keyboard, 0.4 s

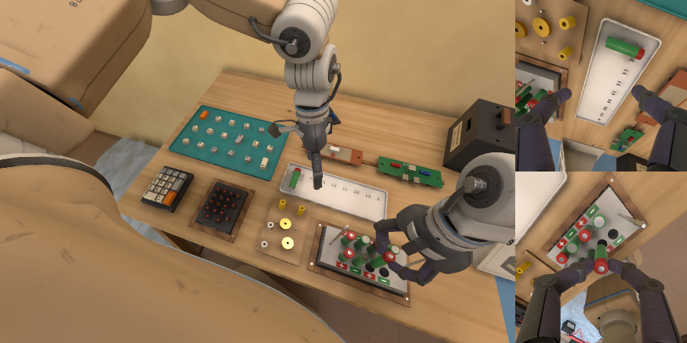R 233 409 94, -1 100 0, 41 0 -91, 12, tips 0 -15 145, 0 14 146. L 131 423 295, 20 97 -15, 2 15 99, 76, tips 0 47 146, 0 -46 146. Base. Head 35 56. Camera 522, 0 83 56, 100 0 0

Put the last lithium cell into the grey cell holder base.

R> d1 f10 s1 q1 x12 L> a24 f47 w24 i8 e17 j8
